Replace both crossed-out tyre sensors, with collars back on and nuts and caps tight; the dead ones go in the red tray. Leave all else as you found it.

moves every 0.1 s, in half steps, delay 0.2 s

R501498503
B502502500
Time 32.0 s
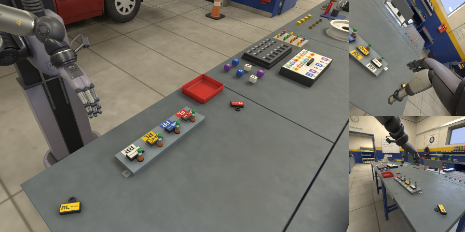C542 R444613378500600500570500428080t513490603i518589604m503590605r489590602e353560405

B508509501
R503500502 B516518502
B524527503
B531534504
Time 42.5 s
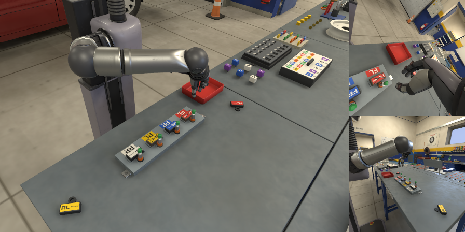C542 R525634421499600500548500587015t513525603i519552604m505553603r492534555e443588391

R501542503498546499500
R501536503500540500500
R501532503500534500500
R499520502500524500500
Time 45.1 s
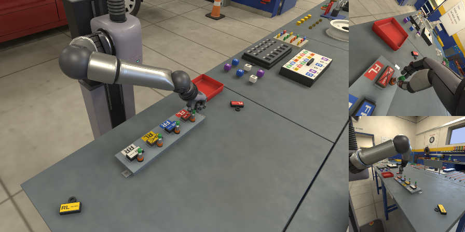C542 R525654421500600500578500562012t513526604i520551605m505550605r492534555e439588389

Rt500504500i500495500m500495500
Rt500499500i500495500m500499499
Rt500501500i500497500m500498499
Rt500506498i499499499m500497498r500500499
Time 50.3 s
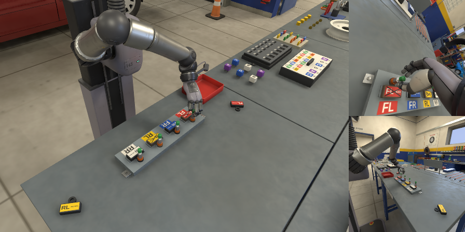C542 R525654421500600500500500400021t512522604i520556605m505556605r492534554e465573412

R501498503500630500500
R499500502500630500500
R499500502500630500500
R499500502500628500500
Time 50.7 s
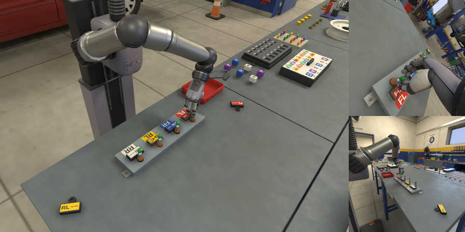C542 R525654421500600500436500423021t512522604i520556605m505556605r492534555e475580418

R499498502500628500500
R499498502500630500500
R499498502499630502500
R500498500499630502500
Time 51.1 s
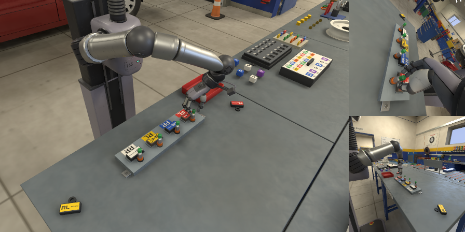C542 R525654421500600500400500491021t512522604i520556605m505556605r492534555e479587417

R500498500500630500500e467516449
R499500502500630500500e445526424
R499498502500630500500e422534408
R497498501500630500500e410540405
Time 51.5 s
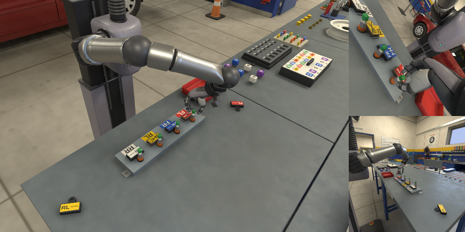C542 R525654421500600500430500572021t512522604i520556605m505556605r492534555e474591409

R497496501500630500500e399532414
R499496502500632500500e393514429
R499496504500632500500
R499496504500632500500
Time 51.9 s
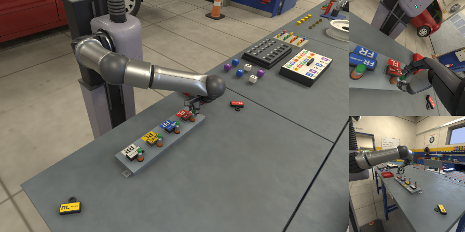C542 R525654420500600499492501600021t512522604i520556605m505556605r492534555e458597393

R499496504501630498500
R501496503501622498500
R501496503504586498500
hold
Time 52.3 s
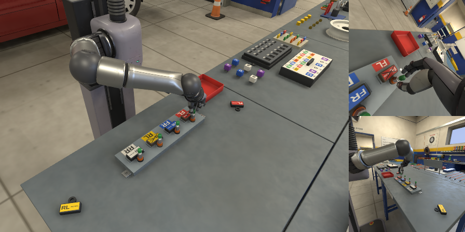C542 R525654420499600499571501571021t512522604i520556605m505556605r492534555e442588390

hold
R502500501500504500500
R501500503
hold
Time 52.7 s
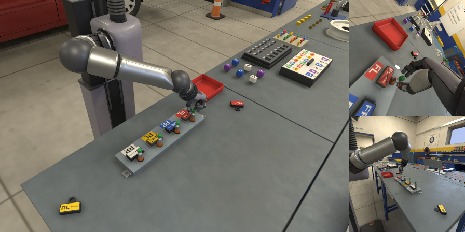C542 R525654420500600500578500562021t512522604i520556605m505556605r492534555e440584391

hold
R501500503500498500500t500503500i499496500m500496500
hold
R501500503500496500500t500503500i500495500m500495500
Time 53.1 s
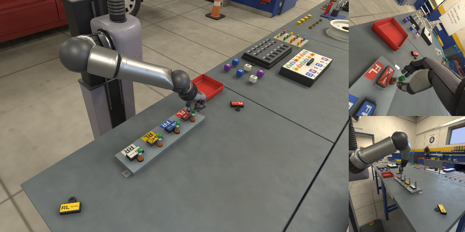C542 R525654421500600500578500562018t512523604i520554605m505555605r492534555e440584391

R501498503t500503500i500495500m500495500
R501498503500496500500i500496500m500495500
R501498503500494500500t500503500i500495500m500495500
R502500501500492500500t500503500i500495500m500495500
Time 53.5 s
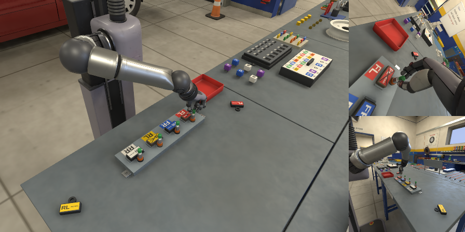C542 R525654421500600500577500564010t513526604i520549605m505549605r492534555e440584391

R502500501500484500500t500503500i500495500m500495500
R502500501499450502500t500499500i500498500m500499500
R499500502499410502500t501505499i499498499m500499499r500500499
R499500502500382500500t501509497i499497498m500497498r500500497
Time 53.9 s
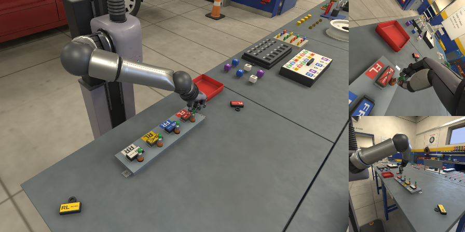C542 R525654421500600500569500572006t513527604i520546606m505546606r492534555e441588390

R502500501501372498500t501510497i499496498m500497498
R501498503501370498500t500510497i499494498m500495498
R501498503500368500500r500500498
R499498504500368500500r500500498
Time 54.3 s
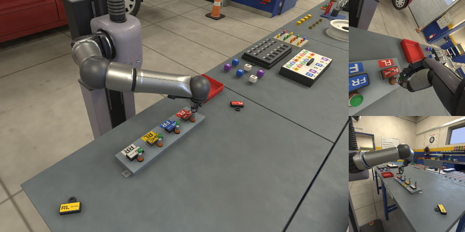C542 R525654420500600500503500600004t513529604i520546605m505546605r492534553e455598392

R501498503499368502500r500500498
R499498502499370502500
R499498502499370502500m500496498r500500498e565492564
R501498503499368502500e550462568
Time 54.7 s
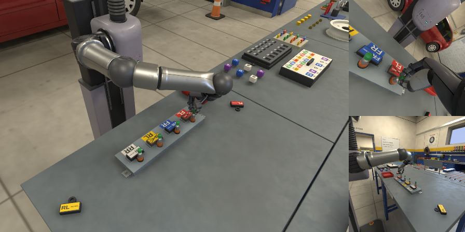C542 R525654421500600500431500572004t513529604i521545605m505545605r492534550e471601402

R501498503500368500500e539438568
R499498502500368500500r500501498e522424564
R497498501500370500500e507424553
R497500501499370502500
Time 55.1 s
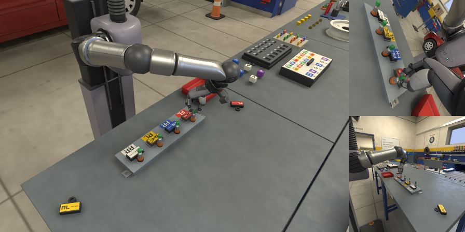C542 R525654421500600500400500491004t513528604i521545605m505545605r492535548e478592413

R499500502499370502500
R500498500500368500500r500501499
R500498500500368500500
R499498502500370500500
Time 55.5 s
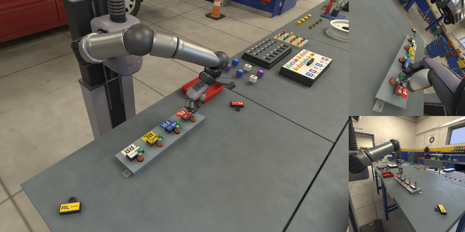C542 R525654421500600500437500422004t513528604i521545605m505545605r492536547e476582417

R501498503500370500500
R501498503502370501500
R501500503502370501500
R498500503500370500500
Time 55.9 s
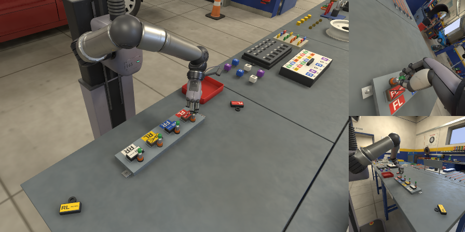C542 R525654421500600500511500401004t513529604i521545605m505546605r492536547e466575411

R499500504500370500500
R499500504500370500500
R499500504500376500500
R501498503500412500500
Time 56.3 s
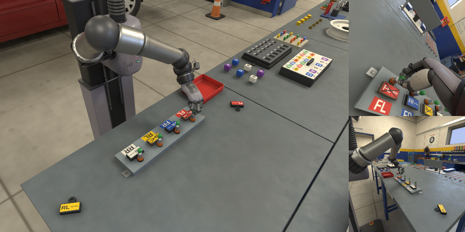C542 R525654421499600500578501438004t513529604i521545605m505546605r492536547e451575401

R501498503
R501498503500486500500
hold
hold
